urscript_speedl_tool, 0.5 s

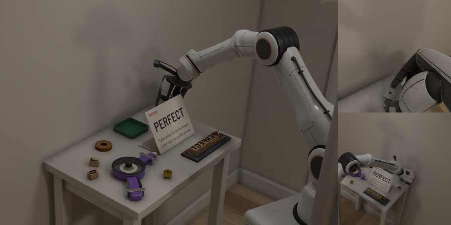R 18 965 1904, -35 94 0, 2 1 100, 17, tips 22 39 177, 22 93 178, 9 62 105, -14 57 93, -31 56 85. Camera 993, 3 46 89, 100 -6 0

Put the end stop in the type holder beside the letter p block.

speedl(in_tool([0.000, 0.000, 0.014, 0.00, 0.00, 0.00]), a=5)
rq_move(255)
set_thumb([0.002, 0.026, -0.007])
set_index([0.005, -0.026, -0.007])
set_middle([0.002, -0.003, -0.009])
set_ring([0.002, 0.001, -0.007])
set_little([0.001, 0.002, -0.007])
